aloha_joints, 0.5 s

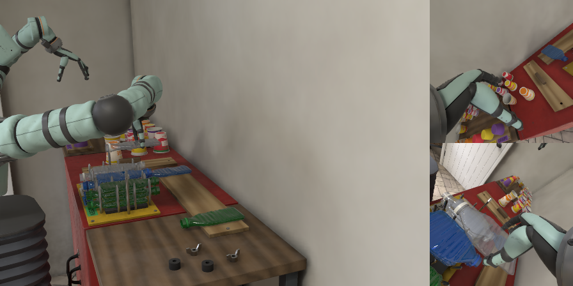R joints 98 71 -72 105 -80 69 133, 481 -124 166, 1 -1 -100, 19 98 0, 46, tips 13 -1 105, 12 77 105, 6 38 53. L joints 116 92 -56 120 141 -118 98, 398 249 341, 0 0 -100, -100 0 0, 81, tips 13 10 103, 18 -89 104, 3 -90 105. Torso joints 222. Base. Camera -54 -1397 506, 52 82 -25, 84 -54 -2
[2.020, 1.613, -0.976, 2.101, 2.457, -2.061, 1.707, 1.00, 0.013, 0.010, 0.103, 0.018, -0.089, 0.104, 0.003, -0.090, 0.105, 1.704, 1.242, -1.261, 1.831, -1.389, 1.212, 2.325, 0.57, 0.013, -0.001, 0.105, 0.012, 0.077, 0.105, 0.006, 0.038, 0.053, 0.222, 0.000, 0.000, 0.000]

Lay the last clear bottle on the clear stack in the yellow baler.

[2.021, 1.611, -0.976, 2.101, 2.457, -2.062, 1.708, 1.00, 0.013, 0.010, 0.103, 0.018, -0.089, 0.104, 0.003, -0.090, 0.105, 1.722, 1.139, -1.305, 2.086, -1.585, 1.020, 2.794, 0.38, 0.013, 0.008, 0.105, 0.013, 0.068, 0.106, 0.006, 0.038, 0.053, 0.222, 0.000, 0.000, 0.000]
